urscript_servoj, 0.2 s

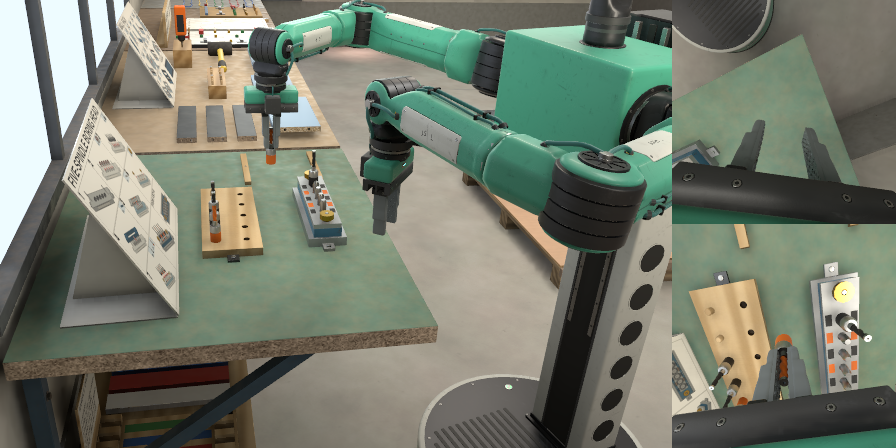R joints 101 68 -98 106 -86 91 -39, 547 -405 161, 0 -1 -100, -97 24 -1, 9. L joints 94 25 -87 109 95 -93 -145, 501 36 168, 0 0 -100, 76 65 0, 42. Torso joints 620. Base. Camera 1015 910 675, -39 -80 -46, -91 42 4
servoj([1.7698, 1.1837, -1.7081, 1.8481, -1.4969, 1.5936, -0.6720]) # right
rq_move(234) # right
servoj([1.6432, 0.4391, -1.5257, 1.9064, 1.6512, -1.6232, -2.5345]) # left
rq_move(158) # left
set_torso([0.620])
set_base([0.000, 0.000, 0.0000])

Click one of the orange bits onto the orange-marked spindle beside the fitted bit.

servoj([1.8143, 1.2241, -1.7192, 2.0071, -1.4651, 1.6112, -0.5529]) # right
rq_move(255) # right
servoj([1.6420, 0.4390, -1.5268, 1.9069, 1.6491, -1.6220, -2.5343]) # left
set_torso([0.621])
